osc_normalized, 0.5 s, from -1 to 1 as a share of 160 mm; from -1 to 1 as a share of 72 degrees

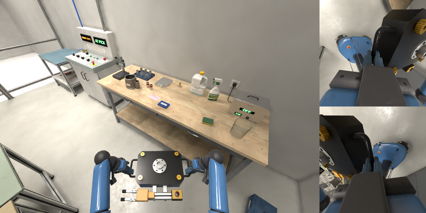R 405 -180 124, 1 49 -87, 1 -87 -49, 12. L 405 180 122, 1 -50 -87, -1 -87 50, 12. Base. Head 0 42. Camera 120 -2 927, 74 0 -67, 0 -100 0

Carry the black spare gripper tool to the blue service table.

[0.000, 0.000, 0.000, 0.000, 0.000, 0.000, 1.00, 0.000, 0.000, 0.000, 0.000, 0.000, 0.000, 1.00, 0.581, 0.044, 0.114, 0.000, 0.000]
